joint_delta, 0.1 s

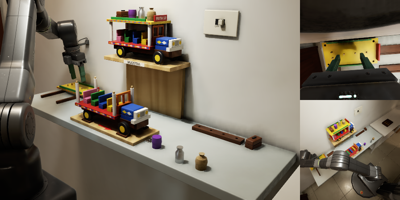R joints -45 50 55 -7 69 48, 590 404 872, 16 0 -99, -2 -100 0, 63. Torso joints 334. Base. Camera -253 -732 1222, 73 61 -32, 64 -77 1

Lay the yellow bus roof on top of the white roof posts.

R500503499500494500500 B500500500
